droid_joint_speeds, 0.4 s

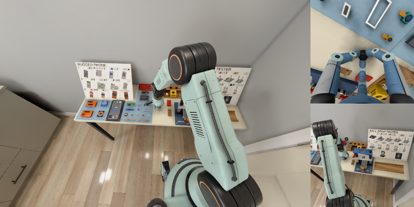R joints -15 44 101 -5 28 30, 469 133 19, 0 -1 -100, 99 -17 0, 17, tips 0 -14 146, 16 9 146, -14 9 146. Torso joints 286. Base. Camera 42 202 744, 54 -6 -84, -11 -99 0

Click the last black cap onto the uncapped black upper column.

[0.00, -0.12, 0.05, 0.01, 0.07, -0.02, 0.98, 0.000, 0.000, 0.000, 0.000, 0.000, 0.000, 0.000, 0.000, 0.000, 0.000, 0.000, 0.000, 0.000]
